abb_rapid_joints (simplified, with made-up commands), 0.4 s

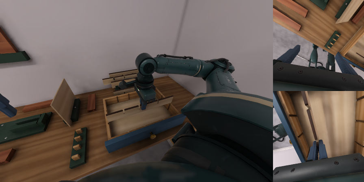R joints 85 73 -74 136 97 -99 -8, 307 -264 110, 0 0 -100, 95 -31 0, 5. L joints 121 40 -89 105 -61 103 -111, 387 149 271, 0 0 -100, 0 -100 0, 110. Torso joints 318. Base. Camera 96 -54 438, 61 -49 -62, -63 -78 0
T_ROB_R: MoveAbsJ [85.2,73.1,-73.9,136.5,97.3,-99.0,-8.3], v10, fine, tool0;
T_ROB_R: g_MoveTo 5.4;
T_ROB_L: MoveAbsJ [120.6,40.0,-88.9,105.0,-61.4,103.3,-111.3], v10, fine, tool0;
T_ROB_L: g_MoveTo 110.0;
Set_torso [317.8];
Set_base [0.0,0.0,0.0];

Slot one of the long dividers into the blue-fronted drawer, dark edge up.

T_ROB_R: MoveAbsJ [83.3,72.8,-75.1,136.7,94.8,-97.5,-8.0], v40, fine, tool0;
T_ROB_R: g_MoveTo 0.0;
Set_base [-0.1,0.1,0.0];
